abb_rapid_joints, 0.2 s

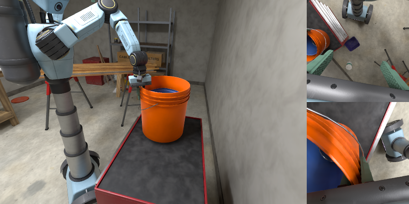R joints 123 -20 142 119 78 42 23, 374 -349 270, 5 -2 -100, -97 23 -5, 13. L joints 162 16 -113 75 -25 110 -123, 291 79 759, 0 0 -100, 0 100 0, 110. Torso joints 483. Camera 26 -1038 628, 47 76 -45, 86 -52 3
T_ROB_R: MoveAbsJ [123.1,-20.2,142.1,119.4,78.4,41.5,23.1], vmax, fine, tool0;
T_ROB_R: g_MoveTo 12.9;
T_ROB_L: MoveAbsJ [161.5,15.6,-112.9,74.9,-24.7,110.2,-123.1], vmax, fine, tool0;
T_ROB_L: g_MoveTo 110.0;
Set_torso [482.6];

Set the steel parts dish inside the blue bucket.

T_ROB_R: MoveAbsJ [121.8,-18.7,140.7,112.5,78.9,41.6,25.1], vmax, fine, tool0;
T_ROB_R: g_MoveTo 0.0;
T_ROB_L: MoveAbsJ [161.7,15.9,-112.9,75.3,-24.6,110.1,-122.9], vmax, fine, tool0;
